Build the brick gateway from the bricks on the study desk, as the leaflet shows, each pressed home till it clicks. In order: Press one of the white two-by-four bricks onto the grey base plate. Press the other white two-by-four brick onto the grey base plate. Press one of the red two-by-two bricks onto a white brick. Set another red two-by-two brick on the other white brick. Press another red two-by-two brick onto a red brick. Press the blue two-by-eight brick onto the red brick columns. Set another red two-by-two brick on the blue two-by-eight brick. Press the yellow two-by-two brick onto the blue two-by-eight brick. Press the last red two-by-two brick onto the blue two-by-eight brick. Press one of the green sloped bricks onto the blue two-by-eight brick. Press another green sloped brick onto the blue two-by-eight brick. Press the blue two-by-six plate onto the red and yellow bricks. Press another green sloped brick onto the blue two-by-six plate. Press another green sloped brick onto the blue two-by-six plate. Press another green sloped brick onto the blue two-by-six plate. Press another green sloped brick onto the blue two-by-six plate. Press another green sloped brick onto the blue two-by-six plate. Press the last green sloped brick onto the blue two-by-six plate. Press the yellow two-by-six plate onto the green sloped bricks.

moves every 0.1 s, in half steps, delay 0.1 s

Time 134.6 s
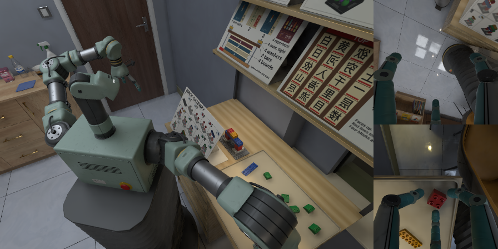C543 R550727293500600500400500509054t500465646i531517646m469517647e525601289 L399649488500600500598500479142t500582647i571459647m429459647e335601462

hold
hold
hold
Rt500504500i497498500m504498500
Rt500512500i490494500m511494500
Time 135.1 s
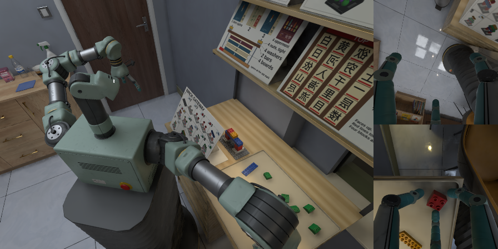C543 R550728293500600500400500509054t500465646i531517646m469517647e526603289 L399649488500600500598500479142t500582647i571459647m429459647e335601462

Ri490494500m511494500
Rt500512500i490494500m511494500
Rt500508500i492496500
Rt500504498i492497497m508496496
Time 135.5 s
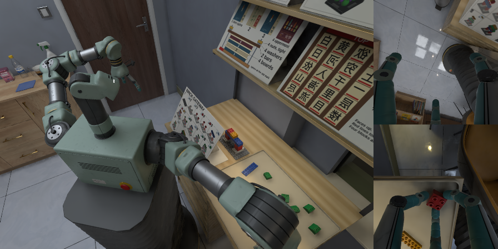C543 R550728293500600500400500509033t500477647i523512647m478512648e526602289 L399649488500600500598500479142t500582647i571459647m429459647e335601462

Rt500511493i481490489m520490488
Rt500519488i471485481m529484480
R499494497t500520489i471485481m530485481
R499476497i471486482
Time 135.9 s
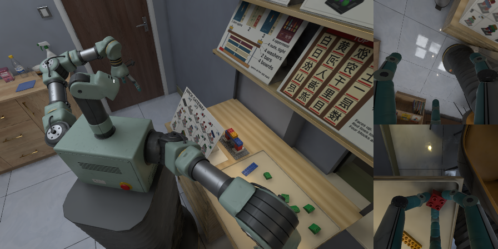C543 R550728293500600500400500509028t500480645i521510646m480510646e526603289 L399649488500600500598500479142t500582647i571459647m429459647e335601462

R497454501t500518490
R498440520500502500500
R498436546500506500500
R501448582500510500500e538440565
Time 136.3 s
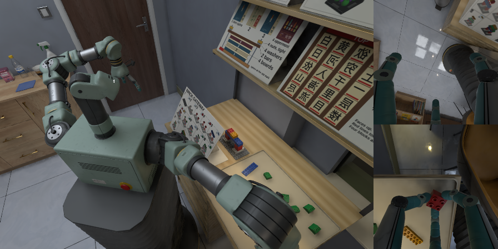C543 R550722294500600500400500510027t500481644i521510646m480510646e524598290 L399649488500600500598500479142t500582647i571459647m429459647e335601462

R502462610500514500500
R499476628502520501500e572462597
R495482633502524501500e556476575
R494484635502526501500e535494543
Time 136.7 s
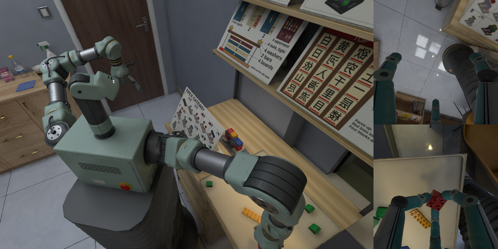C543 R551715309500600499401501516027t500481644i521510646m480510646e532589303 L399649488500600500598500479142t500582647i571459647m429459647e335601462

R497480640502530501500e524508523
R498478649503534499500e526522517
R498478655503538499500t500517491i471487481m529487481
R499478659501540498500
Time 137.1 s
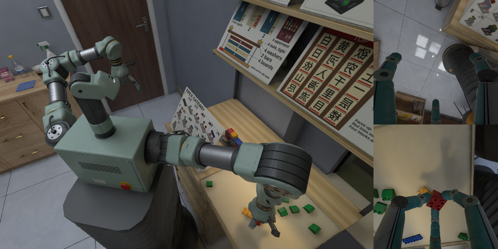C543 R550713332500600500405500532027t500481644i521510646m480510646e537589309 L399649488500600500598500479142t500582647i571459647m429459647e335601462

R501476660500542500500
R501476660500542500500
R499476659502544501500
R497476659503542499500
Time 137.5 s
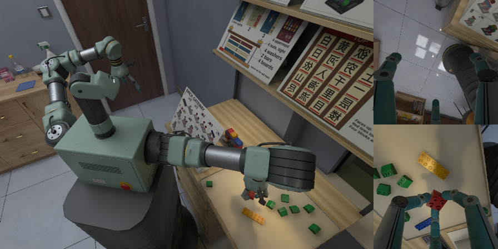C543 R551709358500600499415500552027t500481644i521510645m480510646e545596314 L399649488500600500598500479142t500582647i571459647m429459647e335601462

R497476659503542499500
R499476659501540498500
R499476659500540500500i470488482m530487482
R499476659502538501500
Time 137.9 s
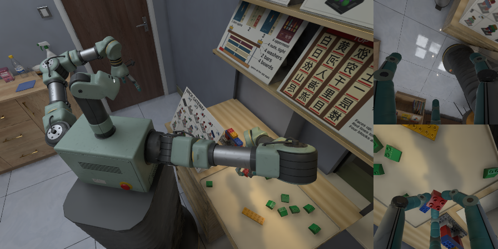C543 R551706384500600500429500571027t500481644i521510645m480510646e556608326 L399649488500600500598500479142t500582647i571459647m429459647e335601462

R497476659502536501500
R496478656502534501500
R496478650500530500500
R497482640500524500500e508610633
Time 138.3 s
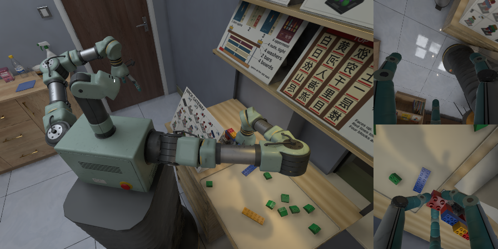C543 R551703411500600500445500584027t500481644i521510645m480510646e563627343 L399649488500600500598500479142t500582647i571459647m429459647e335601462

R497490619500518500500
R497504594501512498500
R497522556
R498530527t500516492i470489482m530488481
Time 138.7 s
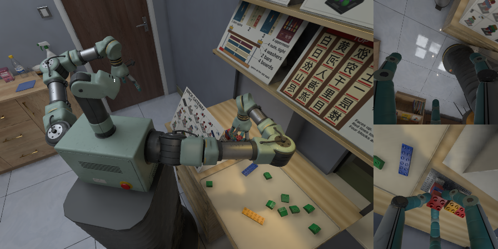C543 R551701431499600500455500589027t500481644i521510645m480510646e564642362 L399649488500600500598500479142t500582647i571459647m429459647e334601462

R498524508
hold
hold
hold
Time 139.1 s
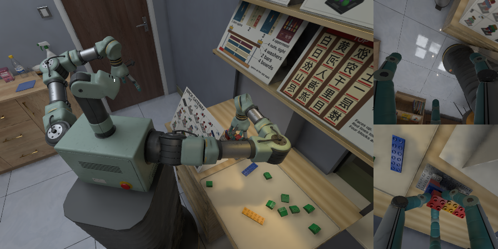C543 R551706435500600500456500590027t500481644i521510645m480510646e564645365 L399649488500600500598500479142t500582647i571459647m429459647e334601462

hold
R496500499506500502500
R496502501509502505500
R496504501509502505500i469489481m531488481
R498504499
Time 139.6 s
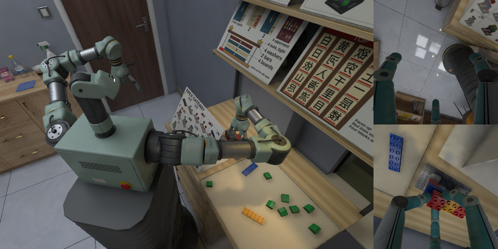C543 R551706435499600502456498590027t500481644i521510645m480510646e564645364 L399649488500600500598500479142t500582647i571459647m429459647e334601462

hold
R499502497
hold
R499502497
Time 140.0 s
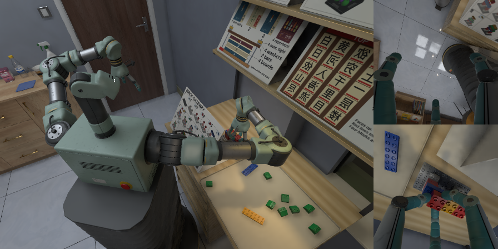C543 R551707436498600504457495590027t500481644i521510645m480510646e564645363 L399649488500600500598500479142t500582647i571459647m429459647e334601462

hold
Rt500515493
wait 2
R498506499
R498512499
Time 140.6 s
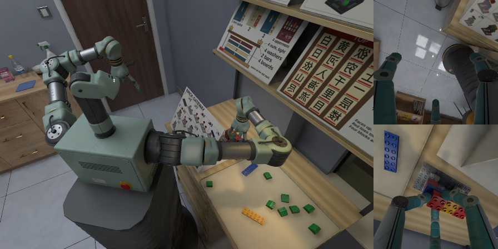C543 R551707436498600504457495590027t500482644i521510645m480510646e564645363 L399649488500600500598500479142t500582647i571459647m429459647e334601462

R498518499i468489480m532489480
R499522497
R499520497t500514493i469490481m531489481
R498518499
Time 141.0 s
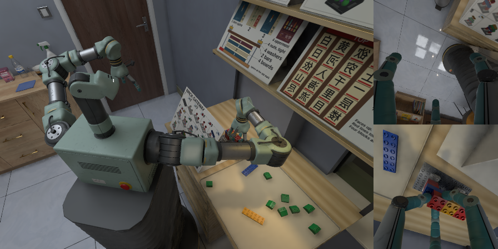C543 R551708435498600505457495590026t500482644i521510645m480510646e564646363 L399649488500600500598500479142t500582647i571459647m429459647e335601462

R498510499t500516492i472485483m529485482
R498502499
R498500499
hold
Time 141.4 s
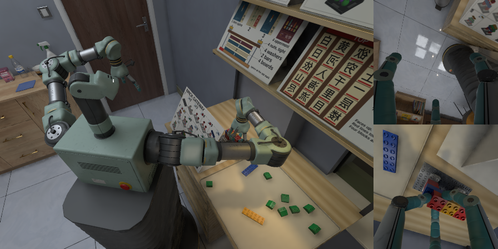C543 R551708436498600505457495590026t500482644i521510645m480510646e564646363 L399649488500600500598500479142t500582647i571459647m429459647e335601462

hold
hold
R496502499
R495502503 B500500499
R494502506500498500500 B500500497
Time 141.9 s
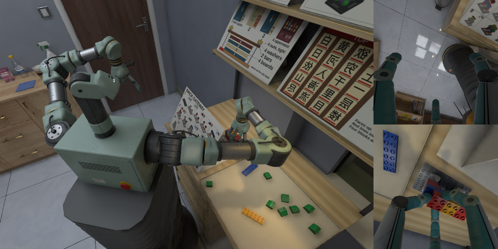C543 R551708436498600504457495590026t500482644i521510645m480510646e564646363 L399649488500600500598500479142t500582647i571459647m429459647e335601462

R491502510 B500500494
R489502513500496500500 B500500493
R486502517500496500500 B500500491
R483502520500494500500 B500499489
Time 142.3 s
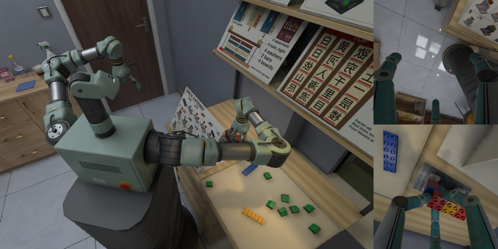C543 R551708435498600505458495590026t500482644i521510645m480510646e563647363 L401649488500600500597500477142t500582647i571459647m429459647e336601463

R482502524500494500500 B500499488
R480502527500492500500 B500500487
R477502531500492500500t500517491i471487483 B500500485
R474502534500492500500 B500499483
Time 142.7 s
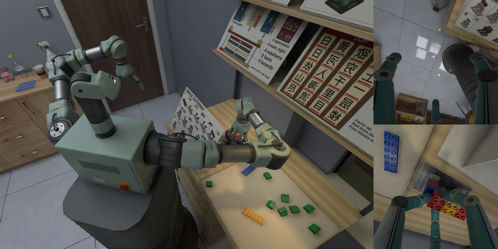C543 R551708435498600505458495591026t500482644i521510645m480510646e563649362 L406649489500600500596500474142t500582647i571459647m429459647e340601466

R472502538500492500500 B500499482
R472502540500490500500 B500500481
R469502544500490500500 B500500480
R468502546498490500500 B500499479
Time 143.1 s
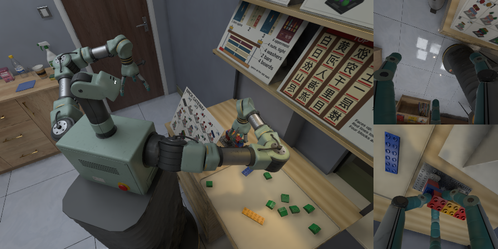C543 R552708434498600505458495591026t500482643i521510645m480510646e562651361 L413649489500600500595500468142t500582647i571459647m429459647e346601470

R466502548498488500500 B500499478
R466502551500488500500 B500499477
R465502553500488500500 B500499476
R464502555500488500500 B501499476
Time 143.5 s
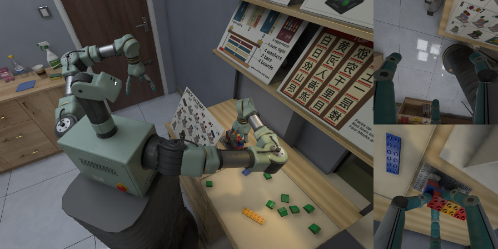C543 R552708434498600505459495591026t500482643i521510645m480510646e561653361 L422649489500600500593500462142t500582647i571459647m429459647e353601474

R463502556500488500500 B501500476
R462502556500486500500 B500500476
R460502559500486500500 B500499475
R460502557500486500500 B500499475
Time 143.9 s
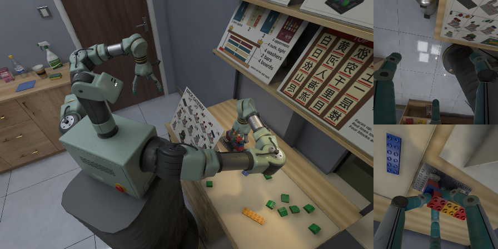C543 R552708433498600505459495591026t500482643i521510645m480510646e559655360 L432649489500600500590500456142t500582647i571459647m429459647e362601479

R463502558500488500500 B500499475
R462502557500488500500 B500499475
R463502555500488500500 B500499476
R464502554500488500500 B500500477
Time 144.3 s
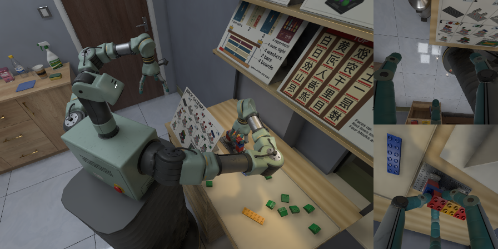C543 R552708433498600505459495591026t500482643i521510645m480510646e558656360 L442649487500600500586500449142t500582647i571459647m429459647e371601483

R465502553498488500500 B500500477
R464502551498488500500 B500499477
R465502550500488500500 B500499478
R467502546500488500500 B500499480
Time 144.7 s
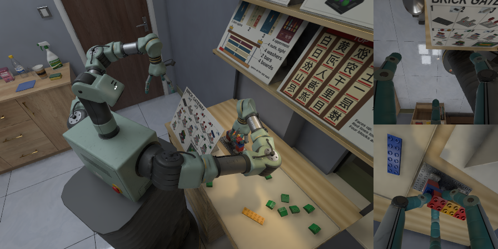C543 R552708433498600505459495591026t500482643i521510645m480510646e556656360 L450649486500600500582500443142t500582647i571459647m429459647e380601486

R470502545500490500500 B500499481
R470502543500490500500 B500500482
R472502539500492500500 B500500483
R475502538500492500500 B500500484
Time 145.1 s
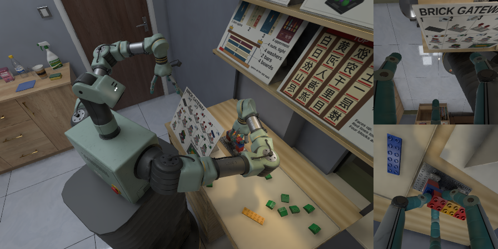C543 R552708433498600505459495591026t500482643i521510645m480510646e554656360 L458649483500600500579500439142t500582647i571459647m429459647e387601488

R476502534500492500500 B501499486
R478502530500492500500i471488483m528485482 B501499488
R480502528 B500500489
R484502523500494500500 B500500491
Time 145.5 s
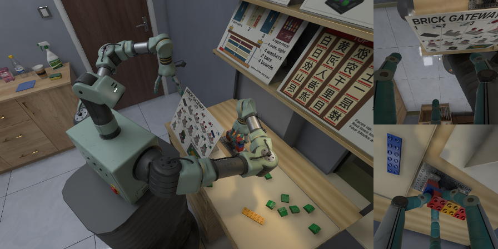C543 R552708433498600505459495591026t500482643i521510645m480510646e552656360 L463649482500600500577500436142t500582647i571459647m429459647e393601489

R485502519 B500500493
R486502515500496500500 B500500494
R490502512 B500500496
B500500498
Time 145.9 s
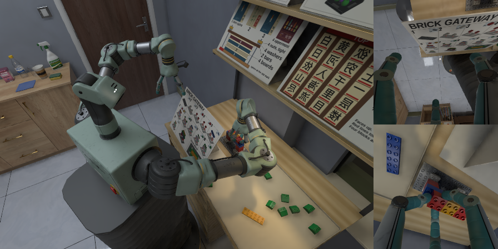C543 R552708433498600505459495591026t500482644i521510645m480510646e551656360 L466649481500600500575500434142t500582647i571459647m429459647e396601489

R495502503
hold
hold
R500498498 E507500
E529501
